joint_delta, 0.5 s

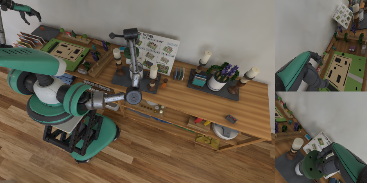R joints 96 66 -32 96 87 -105 7, 489 -353 1158, 0 0 -100, 94 35 0, 10, tips 16 33 124, 24 58 126, 6 57 125, -10 43 56, -22 42 51. L joints 108 69 -41 78 97 -108 -20, 478 429 1178, 1 0 -100, -82 58 -1, 64, tips 14 -7 125, 24 -86 126, 7 -86 125, -10 -40 66, -21 -39 60. Torso joints 173. Base. Camera -138 -660 1815, 45 20 -87, 37 -93 -2

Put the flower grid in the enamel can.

R345567510502528639393490t502513496i498492497m500494498r500500500l500500500 L500500500500500500500501t500500500i500500500m500500500r500500500l500500500 B500500500
